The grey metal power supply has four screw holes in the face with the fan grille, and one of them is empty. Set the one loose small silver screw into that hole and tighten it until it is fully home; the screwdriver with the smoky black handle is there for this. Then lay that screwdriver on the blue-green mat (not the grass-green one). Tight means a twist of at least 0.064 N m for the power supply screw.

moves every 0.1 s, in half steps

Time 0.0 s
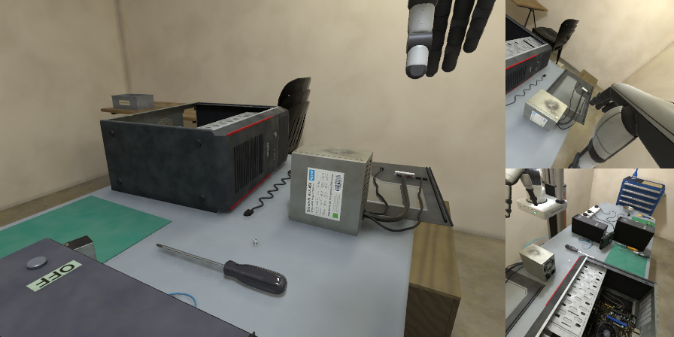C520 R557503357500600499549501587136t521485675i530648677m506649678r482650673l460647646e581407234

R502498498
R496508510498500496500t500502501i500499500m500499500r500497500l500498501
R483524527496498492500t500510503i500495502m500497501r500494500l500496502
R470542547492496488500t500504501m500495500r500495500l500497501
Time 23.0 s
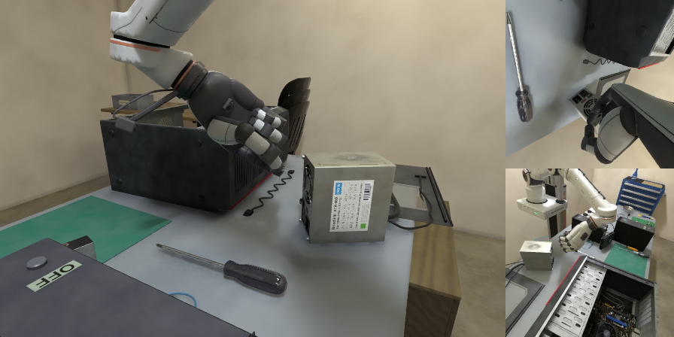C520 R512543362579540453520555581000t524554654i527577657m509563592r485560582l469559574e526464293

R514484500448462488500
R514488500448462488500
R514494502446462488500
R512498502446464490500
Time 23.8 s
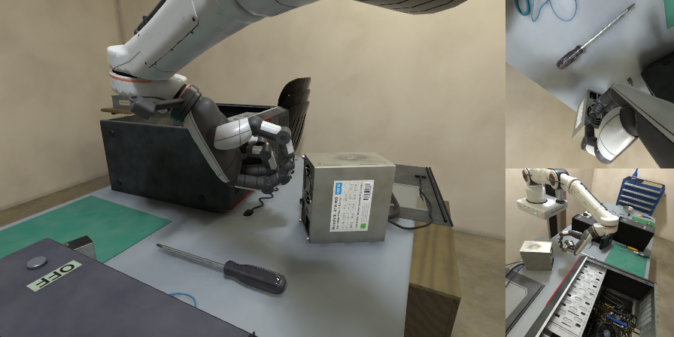C520 R517541367600502491500598520000t524554654i527577657m509563592r485560582l469559574e523481297

R512522506456474497500
R516524505468480497500
R514518500484490499500
R510512498
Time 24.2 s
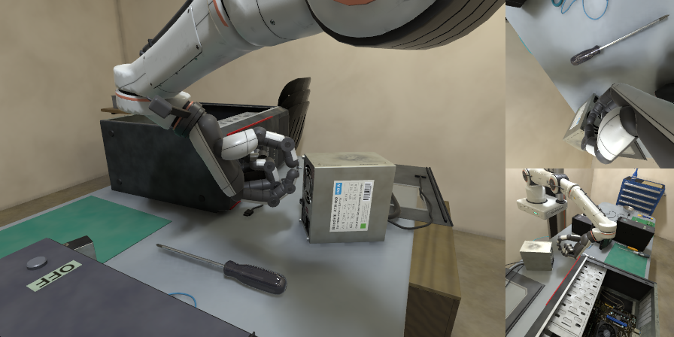C520 R519546369600500503500600500000t524554654i527577657m509563592r485560582l469559574e523487298

R508506496500500500500
hold
Rt502504499i500497499r500501499
hold
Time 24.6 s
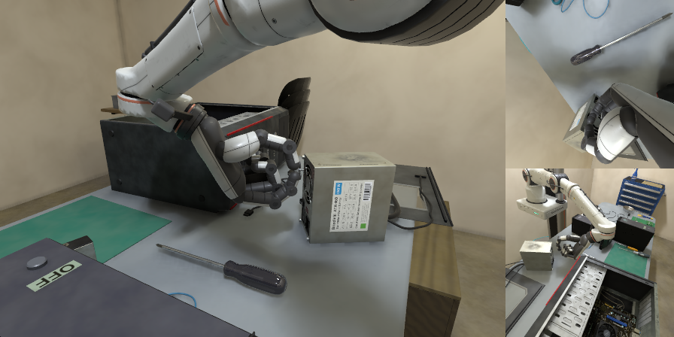C520 R520546368600500503500600500000t525554654i526577657m509563592r486560582l469559574e523486298

hold
R502498498
hold
hold
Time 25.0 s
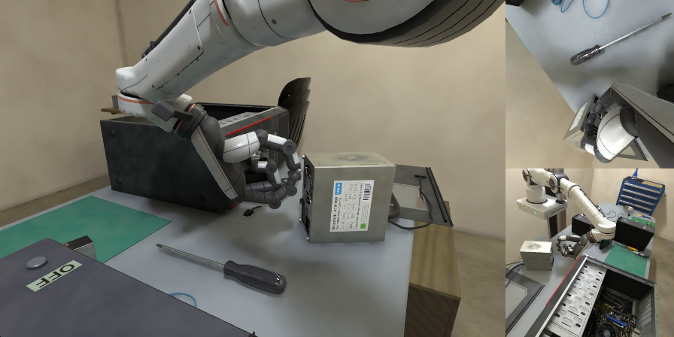C520 R520546369600500503500600500000t526555654i526576657m509563592r486560581l469559574e523486298

Rt500503498i501495497
R504494494i501496498
R508492492
R510492490
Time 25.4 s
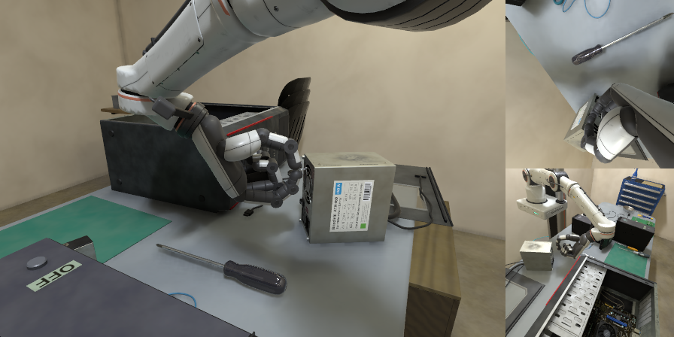C520 R521546368600500503500600500000t526555654i527576657m509563592r486560581l469559574e523484298

R510494492
R508498496
R508500500
R508502500
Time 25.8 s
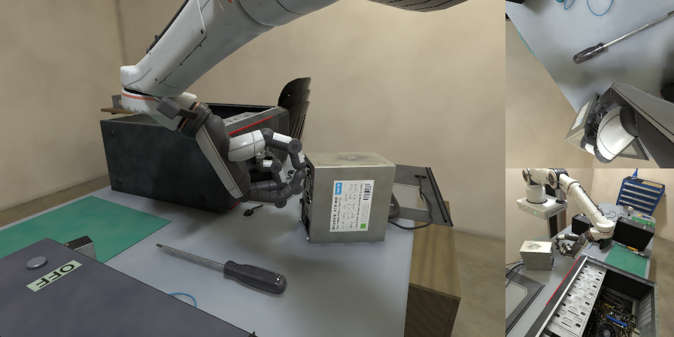C520 R522546368600500503500600500000t526555654i527576657m509563592r486560581l469559574e524481297

R506500500
hold
R504498498
R504500498
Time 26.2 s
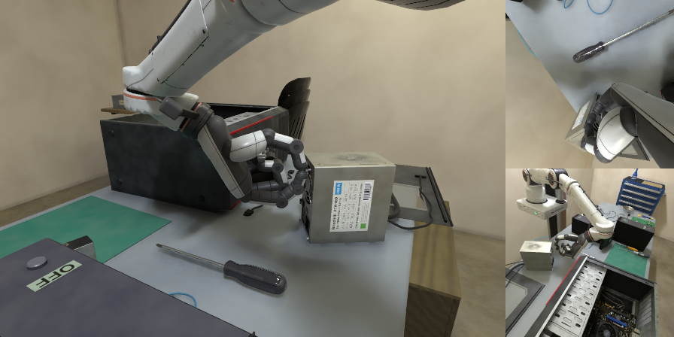C520 R523546368600500503500600500000t526555654i527576657m509563592r486560581l469559574e524480298

hold
R504500498
hold
R504498498
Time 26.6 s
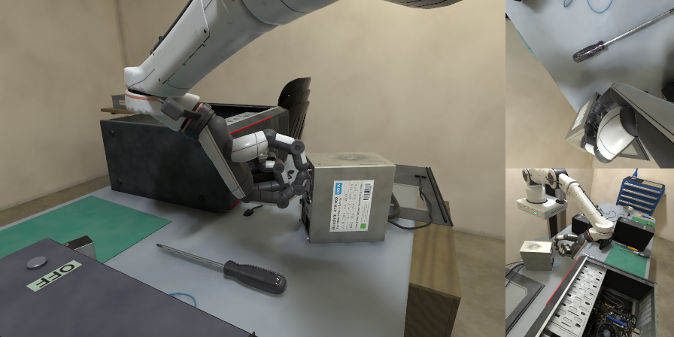C520 R523546368600500503500600500000t526555654i527576657m509563592r486560581l469559574e524480298

hold
R504500500t499503499
hold
R504500498
R504498498i500497498
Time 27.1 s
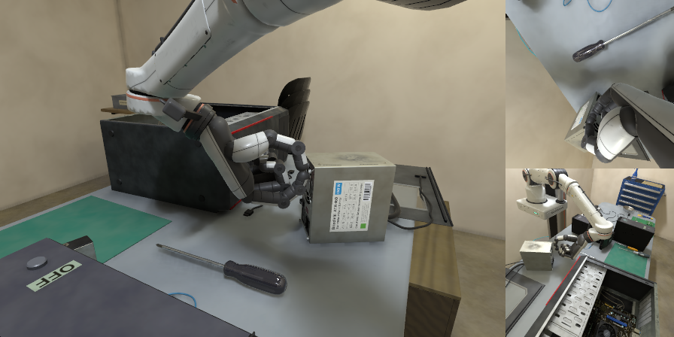C520 R523546368600500503500600500000t525556654i527575656m509563592r486560581l469559574e524480298

R504498498
hold
R504500498
hold
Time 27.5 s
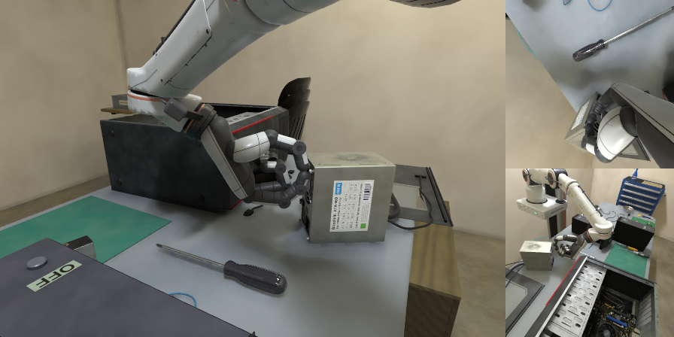C520 R524547369600500503500600500000t525556654i526575656m509563592r486560581l469559574e525480298

hold
R504500498
hold
R502498498
